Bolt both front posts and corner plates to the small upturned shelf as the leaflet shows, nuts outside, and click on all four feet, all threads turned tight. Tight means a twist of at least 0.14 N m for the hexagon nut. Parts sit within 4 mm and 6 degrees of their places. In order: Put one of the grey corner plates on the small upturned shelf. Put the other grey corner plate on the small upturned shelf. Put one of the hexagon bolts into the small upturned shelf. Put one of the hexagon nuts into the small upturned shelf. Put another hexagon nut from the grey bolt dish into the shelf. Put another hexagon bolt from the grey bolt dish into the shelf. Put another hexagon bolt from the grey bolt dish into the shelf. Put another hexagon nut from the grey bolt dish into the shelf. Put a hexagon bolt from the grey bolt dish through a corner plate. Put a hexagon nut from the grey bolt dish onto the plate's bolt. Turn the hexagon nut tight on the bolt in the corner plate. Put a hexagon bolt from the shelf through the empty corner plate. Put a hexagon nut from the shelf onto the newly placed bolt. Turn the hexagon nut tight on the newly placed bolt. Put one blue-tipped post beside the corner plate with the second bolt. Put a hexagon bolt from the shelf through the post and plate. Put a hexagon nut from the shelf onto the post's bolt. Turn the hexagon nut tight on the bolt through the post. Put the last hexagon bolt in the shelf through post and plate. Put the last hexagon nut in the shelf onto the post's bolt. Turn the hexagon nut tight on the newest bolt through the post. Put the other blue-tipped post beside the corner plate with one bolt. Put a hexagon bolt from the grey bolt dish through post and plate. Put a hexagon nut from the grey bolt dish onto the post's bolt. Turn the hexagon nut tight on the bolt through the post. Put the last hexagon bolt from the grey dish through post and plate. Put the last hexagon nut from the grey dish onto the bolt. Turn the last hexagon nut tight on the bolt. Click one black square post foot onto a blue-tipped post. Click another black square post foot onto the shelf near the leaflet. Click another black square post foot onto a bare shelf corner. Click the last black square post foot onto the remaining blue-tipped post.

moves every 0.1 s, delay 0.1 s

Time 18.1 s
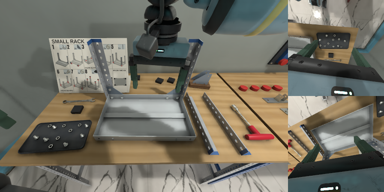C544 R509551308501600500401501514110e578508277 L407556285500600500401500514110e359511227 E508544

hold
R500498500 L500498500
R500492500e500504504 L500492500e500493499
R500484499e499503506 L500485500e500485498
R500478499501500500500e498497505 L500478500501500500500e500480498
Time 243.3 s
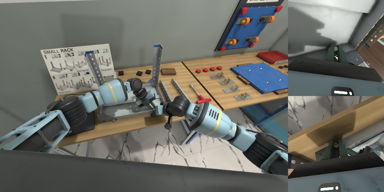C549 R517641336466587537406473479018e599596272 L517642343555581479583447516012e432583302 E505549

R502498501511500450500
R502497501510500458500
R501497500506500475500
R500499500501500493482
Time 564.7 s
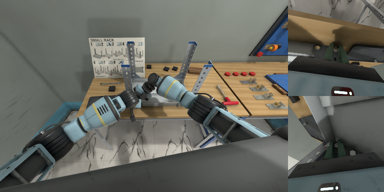C549 R479640356431569477570571500012e558586306 L480643349501590543400501501018e423595278 E490549

L500497501501500457500
L500498501501500474500
L500499501500500493482
L501502500500500515500
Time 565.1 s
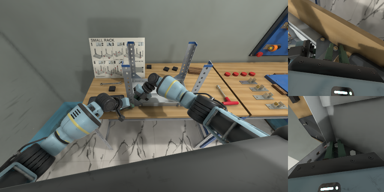C549 R479640357431569477571571500012e558586306 L480643350545578543413550501016e408602265 E490549

L500503499500500533500
L500504499500500547500
L499504499499500554500e555474539
L498504499499500551500e560475532
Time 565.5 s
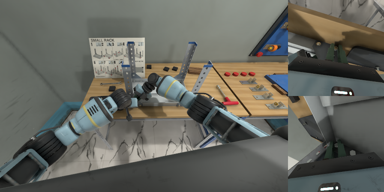C549 R479640357431569477571571500012e558586306 L480643350500590544400499501013e417597275 E490549

L498503499499501543500
L498502499499501526500
L499503499499501506510
L500503499499501484506
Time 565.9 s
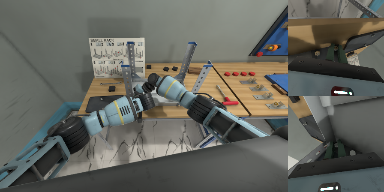C549 R478640357431568477570571500012e557586306 L479642350456578544413451500015e439589284 E490549

L501503500499500466500
L501502500500500453500e441520476
L501499500500500447500
L501497500500500449500
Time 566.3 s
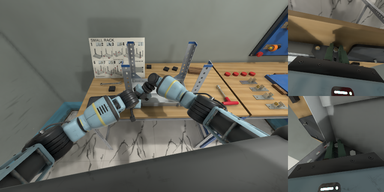C549 R478640357431569477570571500012e558586306 L480643349502590543400501502018e423594278 E490549

L501497501500499457500
L500498501501499474500
L499500501501500493482
L500502500500501515500
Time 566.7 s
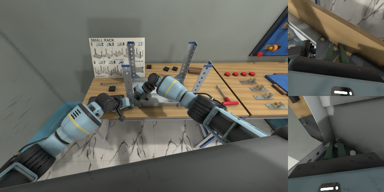C549 R479640357431569477571571500012e558586306 L480643349545578543413550501018e409603265 E490549

L500502500500500533500e521482528
L500504499500500547500
L499504499500500554500
L498503499499500552500
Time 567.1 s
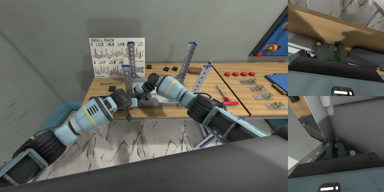C549 R479640357431569477571570500012e558586306 L480643350500590544400500501013e417597275 E490549

L498503499499500543500
L498502499499501525500
L499502499499501506510
L500503499499500485506e477504497
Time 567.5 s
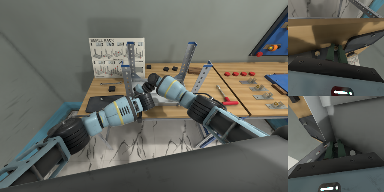C549 R478640357431569477570571500012e557586306 L479642350456578545413451501013e439590283 E490549

L501502500499500467500
L501502501500500453500
L501499500500500446500e440524465
L501498500500500449500
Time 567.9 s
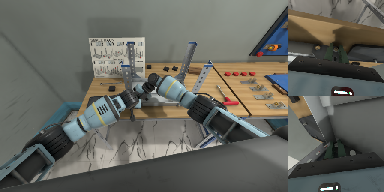C549 R479640356431569477570571500012e558586306 L480643349502590543400501501018e423594278 E490549

L500497501501500457500
L500499501501499474500
L500499500500499493482
L501502500500500515500
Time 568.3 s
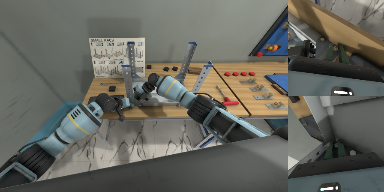C549 R479640357431569477571571500012e558586306 L480643350545578543413550501018e408603265 E490549

L500502500500501533500
L500504500499501547500e539476538
L499504500499500554500e554472540
L498504500500500552500
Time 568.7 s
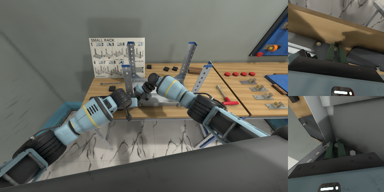C549 R479640357431569477571571500012e558586306 L480643350500590543400500501013e417597275 E490549

L498503499500500543500
L498502499499501525500
L499502499499501507510
L500503499499501485506
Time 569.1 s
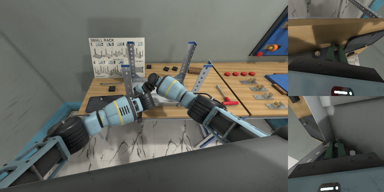C549 R478640357431569477570571500012e558586306 L479642350456578544413451501012e438589284 E490549

L500503500499500467500
L500502500500500453500e440518476
L501500500500500446500
L501498500500500449500
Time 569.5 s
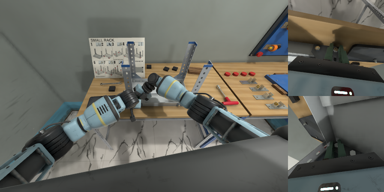C549 R479640357431569477571571500012e558586306 L480644350502590543400501501018e423594278 E490549

L501498500500499457500
L500498501501499474500
L500500501501500493482
L500502500500501516500
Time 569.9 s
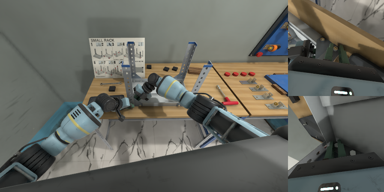C549 R479640357431569477571571500012e558586306 L480643350545578543413550501018e408603265 E490549

L500502499499501534500e521483529
L500504499499500547500
L499504500500500554500
L498503500500500552500
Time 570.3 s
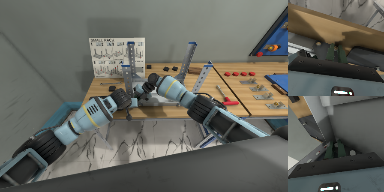C549 R479640357431569477571571500012e558586306 L480642350500590544400500501012e417596275 E490549

L498503499500500543500
L498502499499501525500
L499502499499501507510e509495503
L500503499499500485506
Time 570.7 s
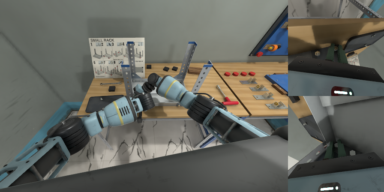C549 R478640357431569477570571500012e558586306 L479642350456578545413451501012e438590283 E490549

L500502500499500467500
L501502501499500453500
L501499501500500447500e439523466
L501498500501500449500
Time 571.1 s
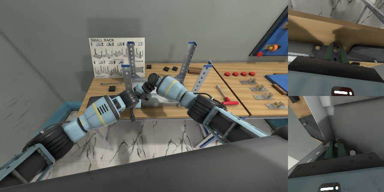C549 R479640357431569477571571500012e558586306 L480644350502590543400501501018e423594278 E490549

L500497500501500457500
L500498501500499474500
L500499501500499490500
hold
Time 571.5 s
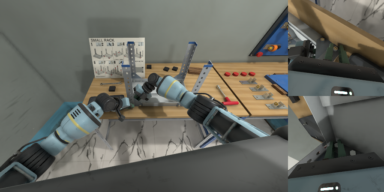C549 R479640357431569477571571500012e558586306 L480643350545578543413550500018e408602265 E490549

hold
hold
L500502499500501517482
L500503499500501535500
L499503500500500548500e540476539
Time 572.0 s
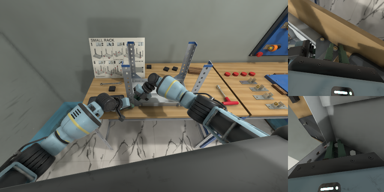C549 R479640357431569477571571500012e558586306 L480643349539582543410543501016e409601267 E490549

L499503500500500553500
L498503500500500551500
L498502500499501543500
L499501500499501526500
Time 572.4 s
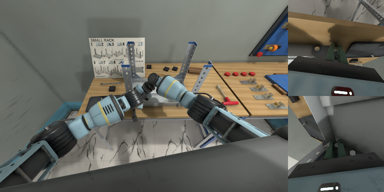C549 R479640357431569477571571500012e558586306 L479642350475586544404471500012e430592282 E490549

L499502500499501506510
L500503500500501484506e477504496
L501503500499500466500
L503503500499500453500
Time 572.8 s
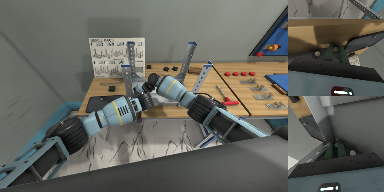C549 R478640357431569477571571500012e558586306 L479642350463582544409459501019e435590283 E490549

L502500501500500446500e439525466
L501498500501500448500
L500497501501500456500
L500497501501499474500
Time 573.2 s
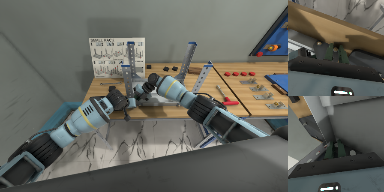C549 R479640356431569477571571500012e558586306 L480643349527586543404529501018e412599270 E490549

L500499501500499493482
L500502500500500515500
L499502500500501534500
L499503500500501547500
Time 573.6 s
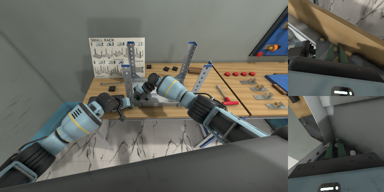C549 R479640357431569477571571500012e558586306 L480643349538582543409542501013e409601267 E490549

L499503500500500553500e555473539
L498503500500500551500
L498502500499501544500
L499502500499501526500
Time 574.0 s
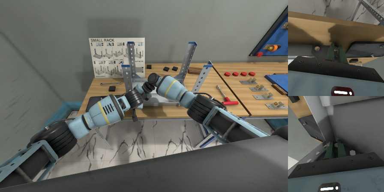C549 R479640357431569477571571500012e558586306 L479642350475586544404472500012e430591282 E490549

L499502500499500506510
L500503500500501484506
L501502500500501467500e452512488
L502502500499500453500
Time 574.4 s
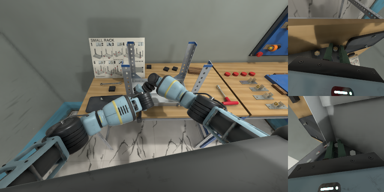C549 R478640357431569477571571500012e558586306 L479642350464582544409459501022e435590283 E490549

L502499501500500446500
L501498500500500449500e450524462
L500498500500499457500
L499498501501499474500
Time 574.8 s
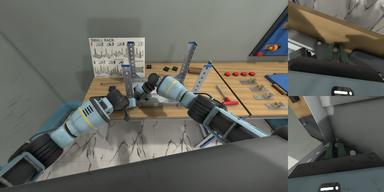C549 R479640357431569477571571500012e558586306 L480643349527586542404529501018e412599271 E490549

L500499501501500493482
L501502500500501515500
L500502500500500533500
L500505500500500547500
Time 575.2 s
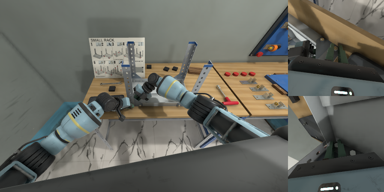C549 R479640357431569477571571500012e558586306 L480642350538582543409542501013e409601267 E490549

L499505500499500554500e556473539
L498504500499500552500e562474532
L498504500499501544500
L498503500499501526500
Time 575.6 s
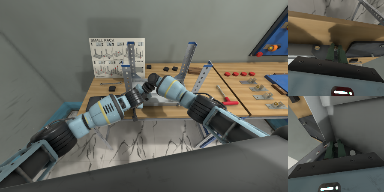C549 R479640357431569477571571500012e558586306 L479642350474586544404471500012e430591282 E490549

L499503500499501506510
L500504500499501484506
L500504500500500466500
L501502500500500453500e439520476
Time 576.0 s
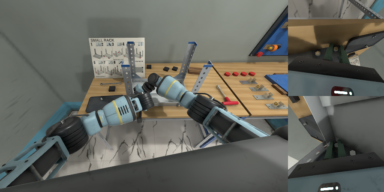C549 R478640357431569477570571500012e558586306 L479642350464582544409459501018e435590283 E490549

L501499500500500447500
L501498500500500449500
L500498501500500457500
L500498501501499474500
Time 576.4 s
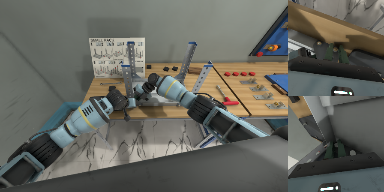C549 R479640357431569477571571500012e558586306 L480643349527586543404529501018e412599270 E490549

L500500501501499493482
L501502500500501516500e508490514
L500503500499501534500
L500504499499500547500
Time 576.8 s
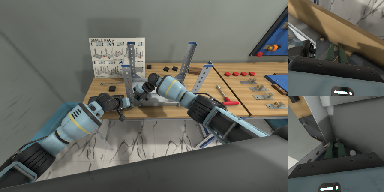C549 R479640357431569477571571500012e558586306 L480643350538582543409542501013e409601268 E490549

L499504499500500554500
L498504500500501552500
L498503500499501543500e557482520
L498502500499500525500
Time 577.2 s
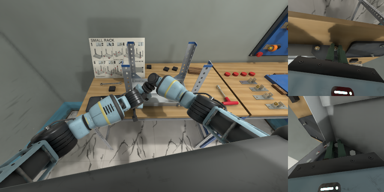C549 R479640357431569477571571500012e557586306 L479642350474586544404471501012e430591282 E490549

L499503499499500506510
L500504499499501485506
L500502500500501467500
L501502501500500453500e440519476
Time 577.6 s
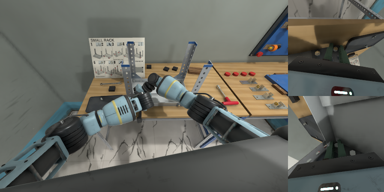C549 R478640357431569477570571500012e558586306 L479643350464582544409459501018e435590283 E490549

L501499501500500447500
L501497500500500449500
L500498500500499457500
L500498501501499474500
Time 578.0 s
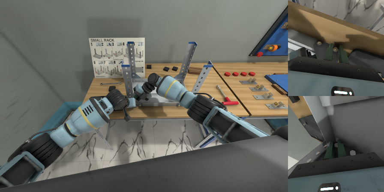C549 R479640357431569477571571500012e558586306 L480643349527586543404529501018e412599271 E490549

L500499501501500493482
L500502500500501515500e507490514
L500503500499500534500
L500504500499500547500
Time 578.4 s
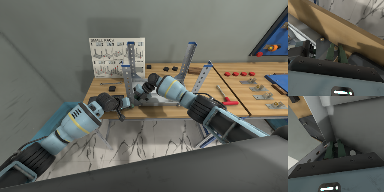C549 R479640357431569477571571500012e558586306 L480643350539582543409542501013e409601268 E490549

L499504500500500554500
L498504500500501552500
L498503499500501543500
L498502499499501525500
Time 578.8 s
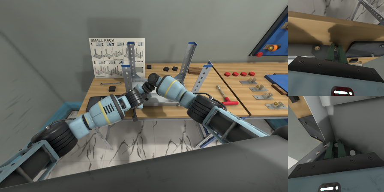C549 R479640357431569477571571500012e557586306 L479642350474586544404471501012e430591282 E490549

L499503499499500506510
L500503500499500485506e477503497
L500504500499500467500
L501502500499500453500
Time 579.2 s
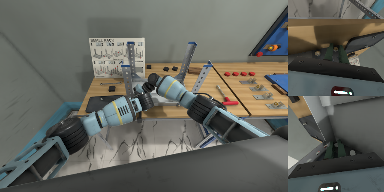C549 R478640357431569477571571500012e557586306 L479643350464582544409459501018e435590283 E490549

L501499500500500447500e439524465
L501497500501500449500
L500497501501500457500
L500498501500500474500
